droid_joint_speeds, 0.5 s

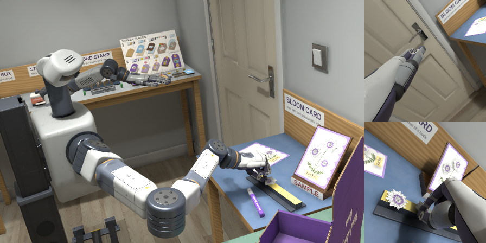R joints 59 76 -64 119 28 -59 70, 584 -374 40, 36 -8 -93, 91 -20 37, 0, tips 15 40 124, 17 51 125, 6 44 66, -10 41 59, -21 40 53. L joints 139 90 -116 128 89 -52 18, 477 301 194, 31 -14 -94, -85 40 -34, 29, tips 55 -104 74, 27 -143 97, 4 -153 102, -17 -145 97, -40 -123 85. Torso joints 552. Base. Camera -103 -1329 757, 37 85 -38, 88 -45 -13

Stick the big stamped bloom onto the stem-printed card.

[0.10, 0.01, -0.07, 0.01, 0.04, -0.01, -0.01, 1.00, 0.002, 0.011, -0.004, 0.002, -0.010, -0.004, 0.000, 0.001, -0.004, 0.000, 0.002, -0.003, -0.002, 0.002, -0.004, 0.00, 0.00, 0.00, 0.00, 0.00, 0.00, 0.00, 0.70, 0.000, 0.000, 0.000, 0.000, 0.000, 0.000, 0.000, 0.000, 0.000, 0.000, 0.000, 0.000, 0.000, 0.000, 0.000, 0.002, 0.000, 0.000, 0.000]
